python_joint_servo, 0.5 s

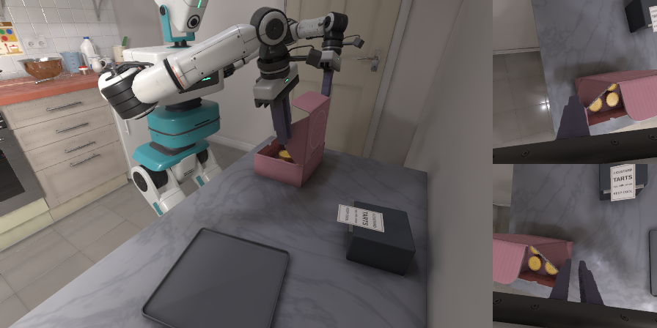R joints 96 27 -71 75 -83 98 49, 546 -100 987, 7 26 -96, 5 -96 -26, 16. L joints 122 45 -111 84 -59 82 -140, 529 220 989, 10 -26 -96, 6 -96 27, 0. Torso joints 260. Base. Camera 811 -626 1242, -52 70 -50, 81 59 -1
right.servo_j([1.675, 0.469, -1.234, 1.315, -1.456, 1.717, 0.852])
right.gripper.move(0.016)
left.servo_j([2.132, 0.784, -1.931, 1.464, -1.037, 1.428, -2.445])
left.gripper.move(0.000)
torso.move(0.260)
base.move(0.000, 0.000, 0.000)

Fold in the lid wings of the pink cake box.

right.servo_j([1.694, 0.367, -1.252, 1.153, -1.482, 1.709, 0.789])
left.servo_j([2.090, 0.685, -1.917, 1.329, -1.030, 1.435, -2.479])
